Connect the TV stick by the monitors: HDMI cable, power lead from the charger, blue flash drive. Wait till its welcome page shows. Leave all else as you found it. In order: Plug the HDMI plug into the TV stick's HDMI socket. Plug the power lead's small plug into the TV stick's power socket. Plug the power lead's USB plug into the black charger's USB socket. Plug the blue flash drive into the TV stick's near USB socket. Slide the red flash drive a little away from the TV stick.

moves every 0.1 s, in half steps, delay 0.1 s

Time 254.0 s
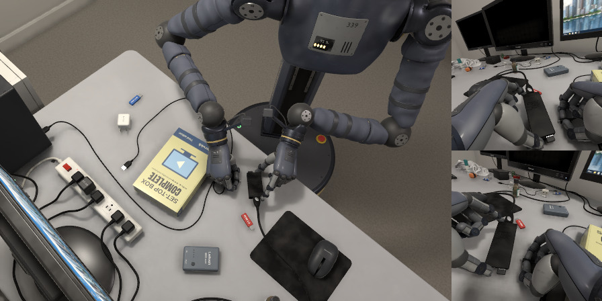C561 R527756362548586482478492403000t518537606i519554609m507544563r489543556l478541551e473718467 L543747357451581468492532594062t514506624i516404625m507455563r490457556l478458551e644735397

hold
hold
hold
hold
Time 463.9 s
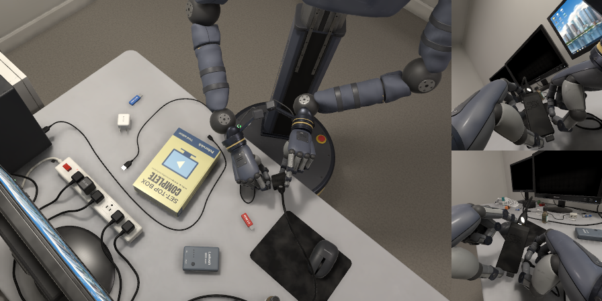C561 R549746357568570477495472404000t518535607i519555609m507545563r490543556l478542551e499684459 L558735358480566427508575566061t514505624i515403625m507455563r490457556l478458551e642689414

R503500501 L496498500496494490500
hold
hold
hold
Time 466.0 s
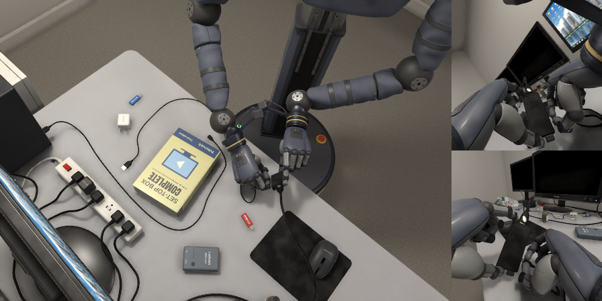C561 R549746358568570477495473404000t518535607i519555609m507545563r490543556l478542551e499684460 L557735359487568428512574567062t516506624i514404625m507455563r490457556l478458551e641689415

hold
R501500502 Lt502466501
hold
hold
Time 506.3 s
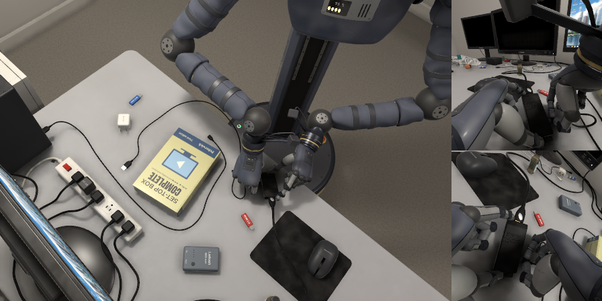C561 R540754362519597514472519406000t516536607i521555607m507545563r490543556l478542551e482697437 L554747358437570466491537593061t514505624i515403625m507455563r490457556l478458551e660706403

hold
hold
R502502499500498500500 L498506497502500499500
R502502499500494500500 L498506497504500500500
R502502499500492500500 L500508496506500501500
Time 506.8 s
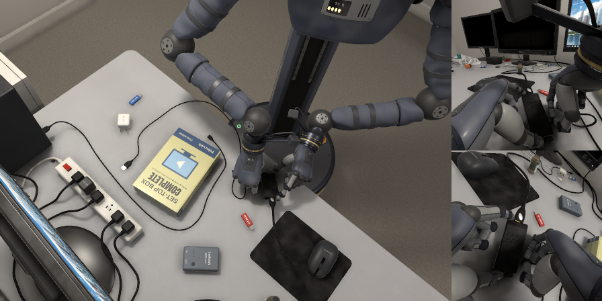C561 R540754362518597515474519405000t516536607i521555607m507545563r490543556l478542551e481697437 L554748358437571468491535593061t514505624i515403625m507455563r490457556l478458551e660706403

R503502498500494500500 L500508496506498501500
L499506498
R503500501500498500500
hold
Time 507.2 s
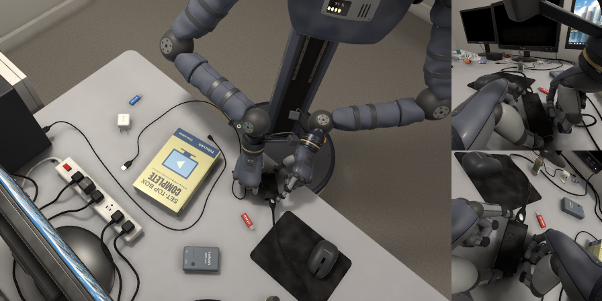C561 R540754362518597515477519405000t516536607i521555607m507545563r490543556l478542551e481696437 L554748357437571470490531594061t514505624i515403625m507455563r490457556l478458551e660706403

hold
R503500501498498501500
R503500501499494503500
R504500500499492503500
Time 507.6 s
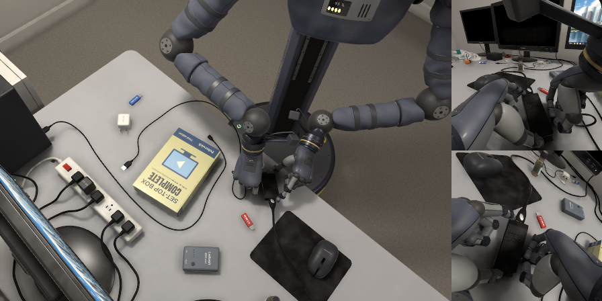C561 R540754362517597515479518404000t516536607i521555608m507545563r490543556l478542551e481696437 L554748357437571470490531594061t514505624i515403625m507455563r490457556l478458551e660706403

hold
R503500501500496500500 Lt499466500
hold
hold
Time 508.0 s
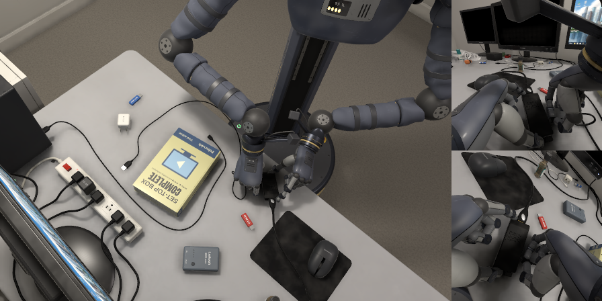C561 R540754362516598515481518403000t516536607i521555608m507545563r490543556l478542551e481696436 L554748357437571470490531594061t514505624i515403625m507455563r490457556l478458551e660706403

R504502502501504497500
R502502503500508493500
R502502503501506494500
hold
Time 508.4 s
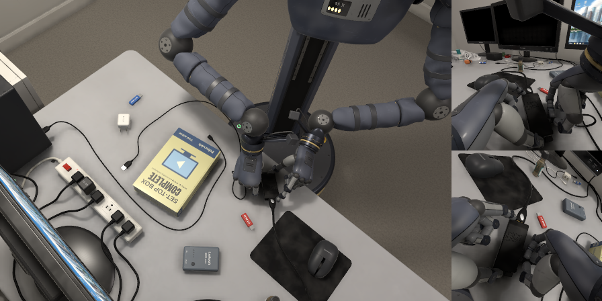C561 R541754362519597515478519404000t516536607i521555608m507545563r490543556l478542551e480696437 L554748357437571470490531594061t514505624i515403625m507455563r490457556l478458551e660706403

hold
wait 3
R504500502500498500500 Lt500466500i502531500
R504500502498494501500
R504500500499492503500
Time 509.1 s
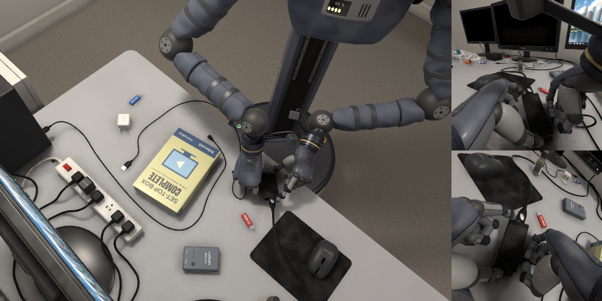C561 R541754362518597515480519404000t517537607i521555608m507545563r490543556l478542551e480696437 L554748357437571470490531594061t515504624i516403625m507455563r490457556l478458551e660706403

R504500500499492503500
hold
hold
R506500501500496500500
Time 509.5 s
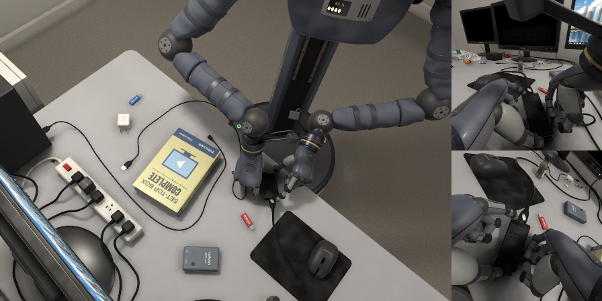C561 R541754362516597515483518403000t516537607i521555608m507545563r490543556l478542551e480695436 L554748357437571470490531594061t515504624i516403625m507455563r490457556l478458551e660706403

R506500501501492502500
R504500500499492503500
R506500499499492503500
hold
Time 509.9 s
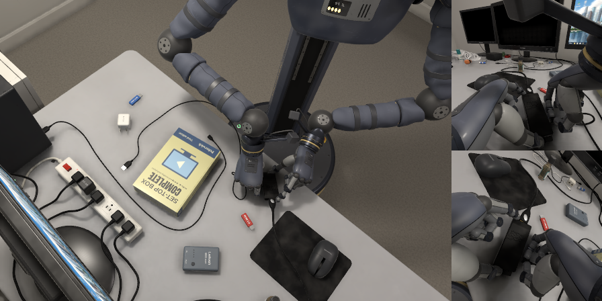C561 R541754362514598516487518402000t516537607i521555608m507545563r490543556l478542551e480695436 L554748357437571470490531594061t515504624i516403625m507455563r490457556l478458551e660706403

R506500501 Lt501466500
hold
hold
R504500502501504497500
R503500505501510494500e498500504
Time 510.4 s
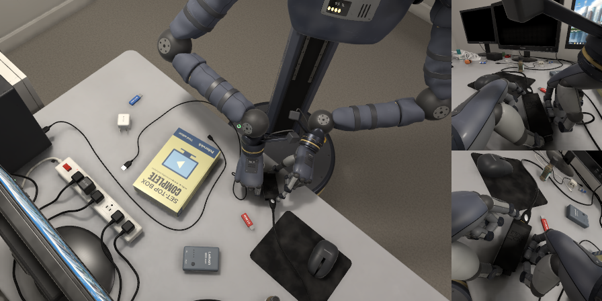C561 R541754362514598516487518403000t516537607i521555608m507545563r490543556l478542551e480695436 L554748357437571470490532594061t515504624i515403625m507455563r490457556l478458551e660706403

R503502505502514492500
R502502503500512493500
R502502503500508496500
hold
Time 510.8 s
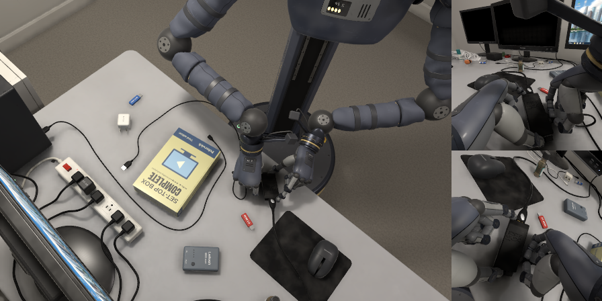C561 R541755362520597515479519404000t516537607i521555608m507545563r490543556l478542551e480695437 L554748357437571470490532594061t515504624i516403625m507455563r490457556l478458551e660706403

hold
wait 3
R504502502
hold
hold
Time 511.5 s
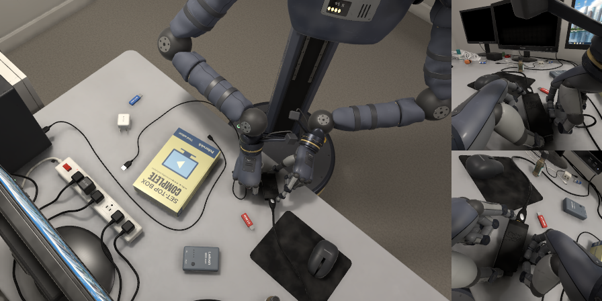C561 R541755362520597515479519404000t516537607i521555608m507545563r490543556l478542551e480695437 L554748357437571470490532594061t515504624i516403625m507455563r490457556l478458551e660706403

R504500502504498500500
R505500504509498499500
R505500504510498501500
R504500502510500501500
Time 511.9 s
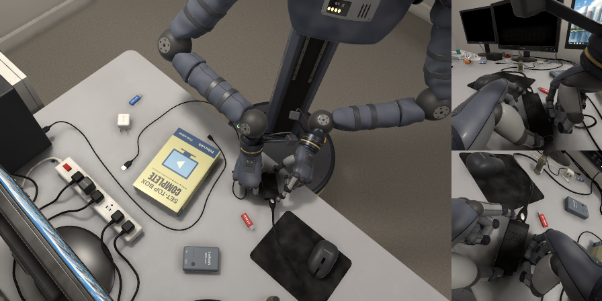C561 R541754362520596519480523405000t517537607i521555608m507545563r490543556l478542551e480695435 L554748357437571470490532594061t515504624i516403625m507455563r490457556l478458551e660706403

hold
hold
hold
R504502502494498499500
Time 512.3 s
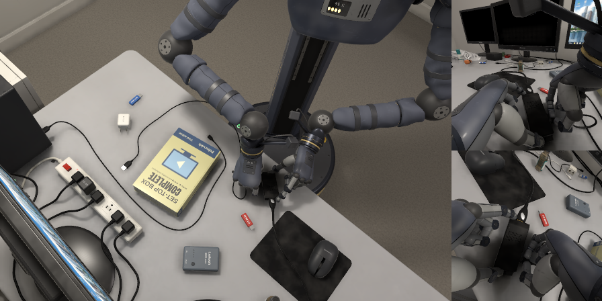C561 R541754363520596522479526406000t516537607i521555608m507545563r490543556l478542551e480695434 L554748357437571470490531594061t515504624i516403625m507455563r490457556l478458551e660706403

R504502502490500499500
R505502504486500500500
R505502504486500500500
R505502504487500499500
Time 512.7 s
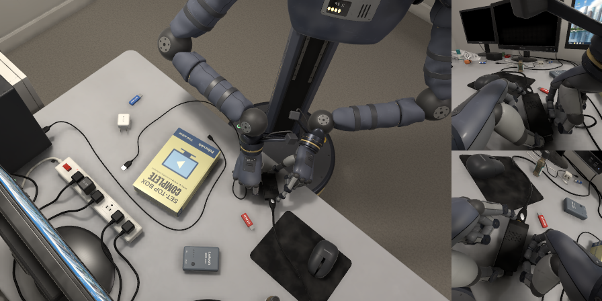C561 R541755362520597514479518404000t517537607i521556608m507545563r490543556l478542551e480695437 L554748357437571470490531594061t515504624i516403625m507455563r490457556l478458551e660706403

R504502502490500499500
hold
R504500502
hold
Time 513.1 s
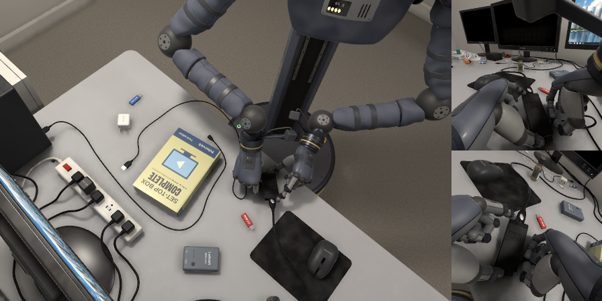C561 R541755362520598508479513403000t516537607i521556608m507545563r490543556l478542551e480696440 L554748357437571470490532594061t515504624i516403625m507455563r490457556l478458551e660706403

hold
R504500502506498501500
R504500502511496503500
R504502500513494501500
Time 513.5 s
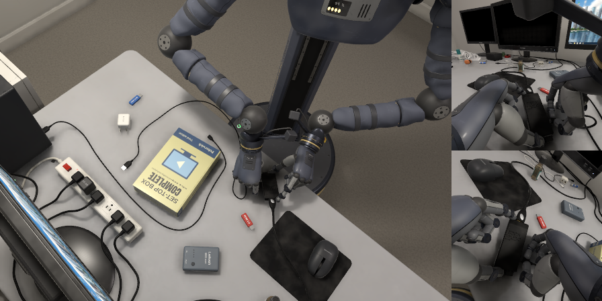C561 R541755362519597512480516403000t517537607i521556608m507545563r490543556l478542551e480696438 L554748357437571470490532594061t515504624i516403625m507455563r490457556l478458551e660706403

R504502500514494500500
R504500502513494501500
R504498502508496502500
R506500501500498500500
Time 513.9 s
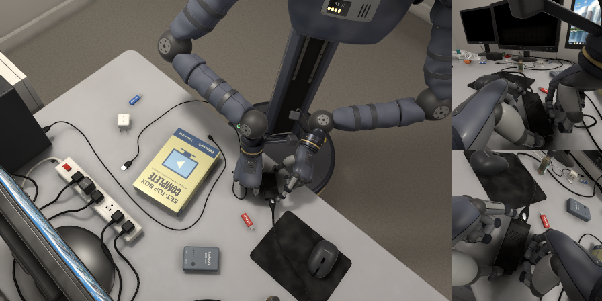C561 R541754362518596521483524404000t517537607i521555608m507545563r490543556l478542551e480695434 L554748357437571470490531594061t515504624i516403625m507455563r490457556l478458551e660706403

R504502502493498500500
R504502502487498499500
R505500504487498499500
R504500502493496500500 Lt502466500i501531500
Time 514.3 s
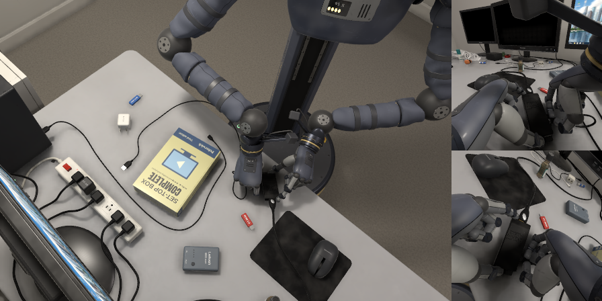C561 R541755362518597514484517403000t516537607i521556608m507545563r490543556l478542551e479695437 L554748357437571470490532594061t515504624i516403625m507455563r490457556l478458551e660706403

R504500502500496500500
hold
R504502502
hold
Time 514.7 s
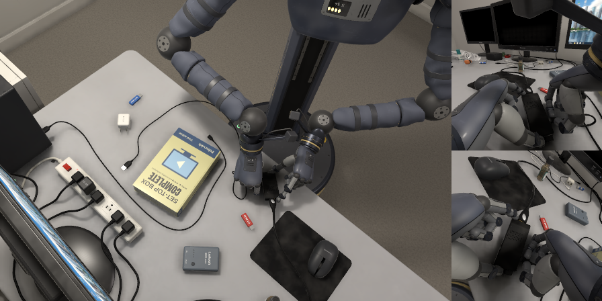C561 R541754362518597514485517402000t517537607i521556608m507545563r490543556l478542551e479695437 L554748357437572470490532594061t516505624i515403625m507455563r490457556l478458551e661706403

hold
Lt500460499i502537499
Lt501450496i503547496
Lt502448495i504549495
hold
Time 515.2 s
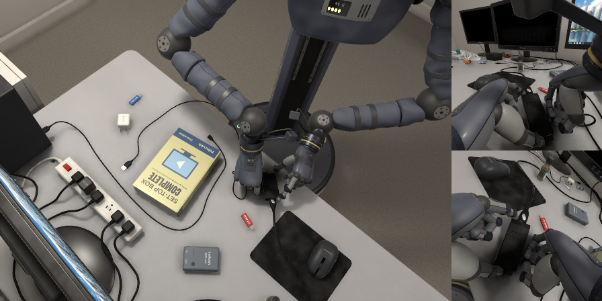C561 R541755362518597514485517402000t517537607i521556608m507545563r490543556l478542551e479695437 L554748358437572470490532594060t516504624i514403625m507455563r490457556l478458551e661706403

hold
R506500501503496501500 Lt501449495
R506500501504494502500
R507500500504492502500
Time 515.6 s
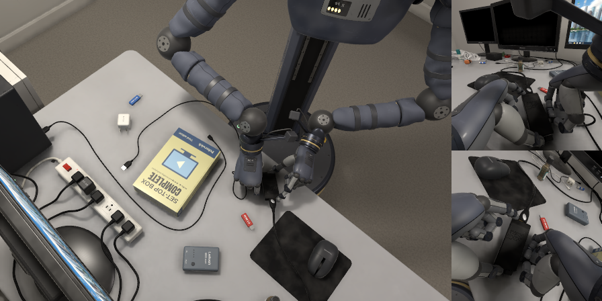C561 R541754362517597515487518402000t516537607i521555608m507545563r490543556l478542551e479695436 L554748358437572470490532594060t516504625i515403625m507455563r490457556l478458551e661706403

R507500500504492502500
R507500500501494502500
R508500502498496501500
R508500502497496499500
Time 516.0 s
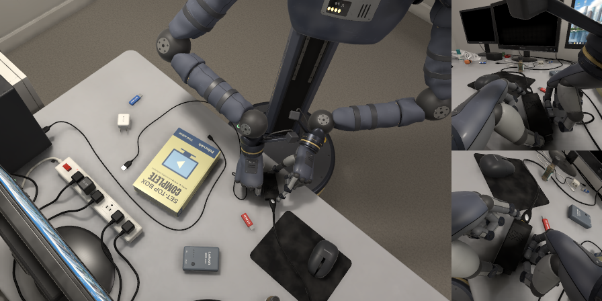C561 R541754362514597517491519402000t516537607i521555608m507545563r490543556l478542551e479694435 L554748358437572470490531594060t516504624i515403625m507455563r490457556l478458551e661706403

hold
hold
R508500502497498499500
R508500502496498500500
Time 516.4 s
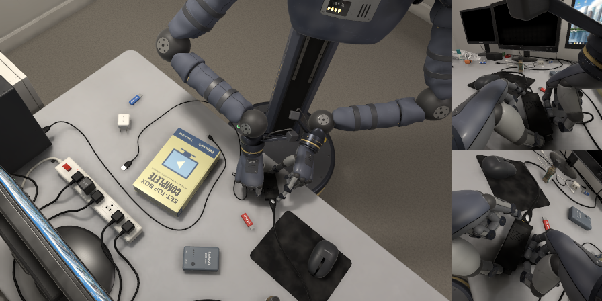C561 R541754362514598516492517402000t516537607i521555608m507545563r490543556l478542551e479694435 L554748358437571470490531594060t516504624i515403625m507455563r490457556l478458551e661706403

R508500502499502498500i500488493
R511500503503504498500
R510498501507500500500
R510498501506494501500e501494483
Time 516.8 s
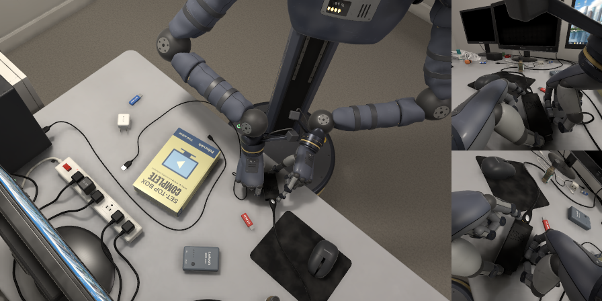C561 R542754362514598516490518402000t515537607i519556608m507545563r490543556l478542551e480695435 L554748358437572470490532594060t516504624i514403625m507455563r490457556l478458551e661706403

R510500501500496500500
R510500501496500498500
hold
hold
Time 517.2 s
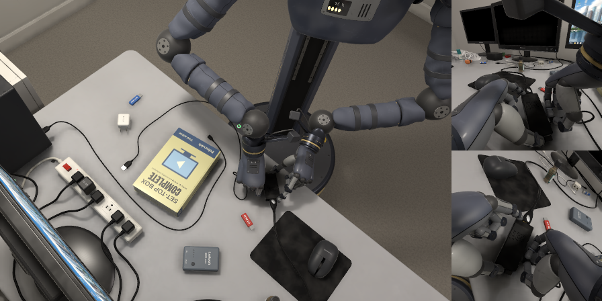C561 R542754362514598517492518402000t515537607i519556608m507545563r490543556l478542551e479694434 L555748358437572470490531594060t516504625i514402625m507455563r490457556l478458551e661705403

R508502502500500500500
Lt500449495
R510504501
hold
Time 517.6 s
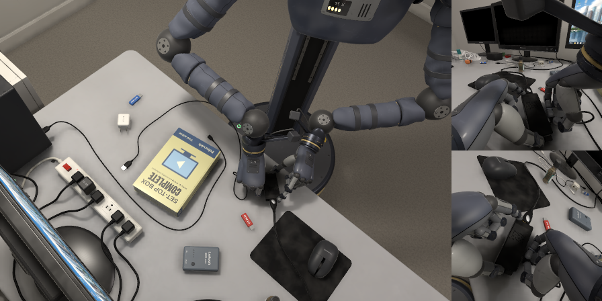C561 R542754362514598516491517402000t515537607i519556608m507545563r490543556l478542551e479694434 L555748358437572470490531594060t515504625i514402625m507455563r490457556l478458551e661705403

hold
hold
Rt504516491i503484489
R510502501t504517490i503483488
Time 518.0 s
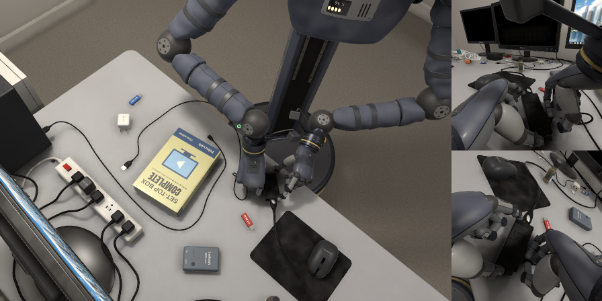C561 R542755361514598516491517402000t515537607i519556608m507545563r490543556l478542551e479694434 L555748358437572470490531594060t515504625i514402625m507455563r490457556l478458551e661705403

R510502501497498499500
R513502501
R513502501502500499500
R513502501506502499500
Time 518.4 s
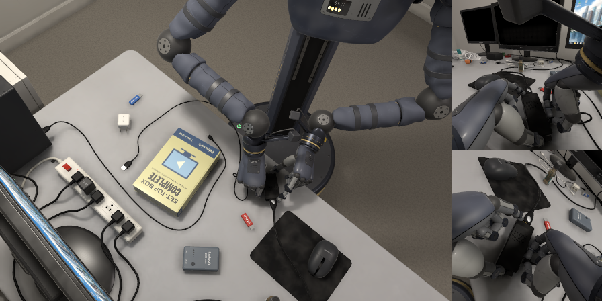C561 R543755361514598516492517402000t514537607i519556608m507545563r490543556l478542551e480694434 L555748358437572470490531594060t514504624i514402625m507455563r490457556l478458551e661705403

R513502501
R514502503500498500500
hold
hold
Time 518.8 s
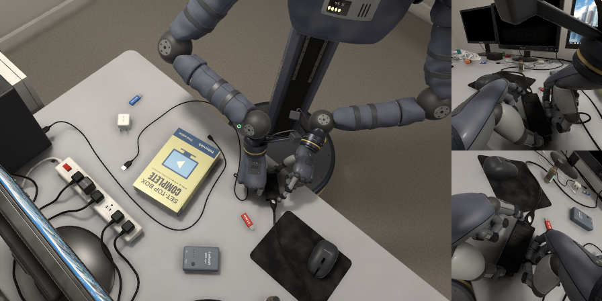C561 R543755361514598517491518402000t513537607i519556608m507545563r490543556l478542551e480695434 L555748358437572470490531594060t514504624i514402625m507455563r490457556l478458551e661705403

hold
R513502501499502498500t507519488i504481486
R514500503498504497500
R514500503501500497500
R515500502504496500500
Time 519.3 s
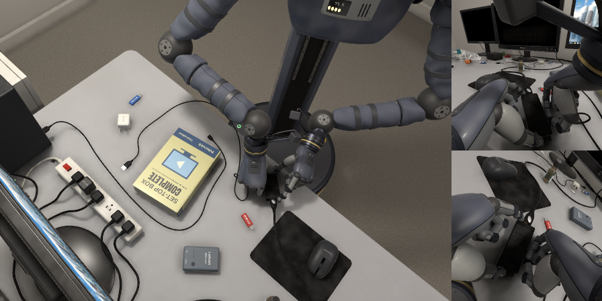C561 R543755361515598516490517402000t513537607i519556608m507545563r490543556l478542551e480695434 L555748358437572470490531594060t514503624i514402625m507455563r490457556l478458551e661705403

R515500502503498501500
R517500504499502498500
hold
hold
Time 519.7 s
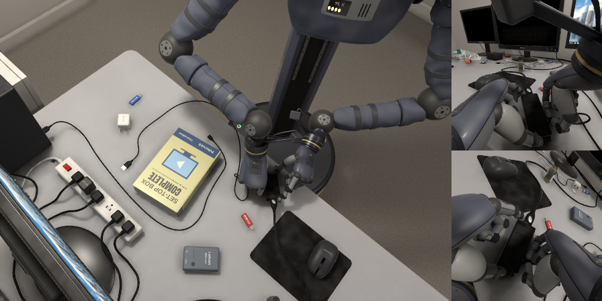C561 R544755362514598516489518402000t513537607i519556608m507545563r490543556l478542551e481695434 L555748358437572470490531595060t513503624i514402625m507455563r490457556l478458551e661705403

hold
R515500502499504498500t508521486i505479484
R517500504498506497500t508522486
R518498503501500497500i505479483
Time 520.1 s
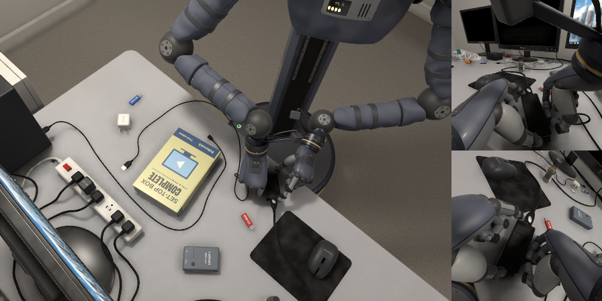C561 R544755361515598516488518402000t513537607i519556608m507545563r490543556l478542551e481696434 L555748358437572470490531595060t513503624i514402625m507455563r490457556l478458551e661705403

R518498503504494500500
R518498503504498500500 Lt504450495
R518498503501502497500
R518498503498502497500 L492506498497500499500
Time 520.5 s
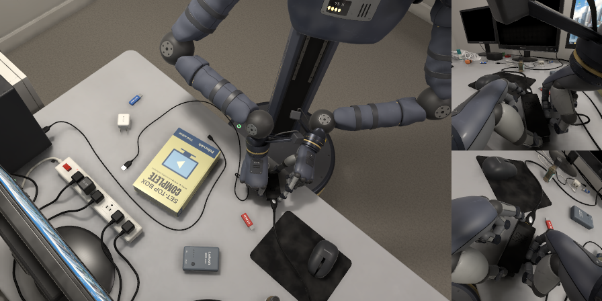C561 R544755362515597517487519403000t512537607i519556608m507545563r490543556l478542551e482696434 L555748358437572470490531595060t512503624i514402625m507455563r490457556l478458551e661705403

hold
hold
hold
R518498503498502497500t509523484i505477482
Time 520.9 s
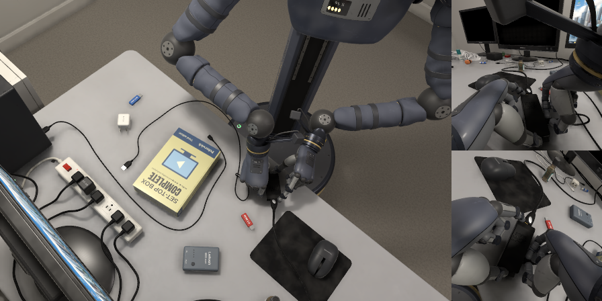C561 R545755362516597516486518403000t512537607i519556608m507545563r490543556l478542551e482696434 L555748358437572470491531595060t512503624i514402625m507455563r490457556l478458551e661705403

R518498503498506497500t510524483i506477481 Lt506450495
R520498502501502497500 Lt505450495i504552494
R517498501504496500500
R518498503503498498500
